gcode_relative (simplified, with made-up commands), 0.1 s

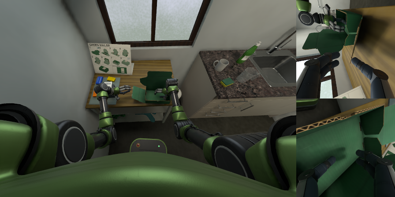R 576 -74 38, 17 59 -79, 21 76 62, 49, tips 0 -33 145, 12 33 146, -12 33 147. L 570 198 118, 40 -86 -31, 1 34 -94, 29, tips 0 23 145, 12 -22 146, -12 -23 146. Base. Camera 94 6 864, 47 2 -88, 4 -100 0

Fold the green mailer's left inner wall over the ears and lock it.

T1 G91 G1 X0.0 Y0.0 Z0.0 A0.0 B0.0 C0.0 S82.3
T2 G91 G1 X-0.1 Y2.6 Z-7.6 A1.8 B1.3 C-0.2 S4.4
T2 M100 (thumb) 0.0 2.0 0.8
T2 M100 (index) 0.0 -1.0 0.4
T2 M100 (middle) 0.0 -1.4 0.4
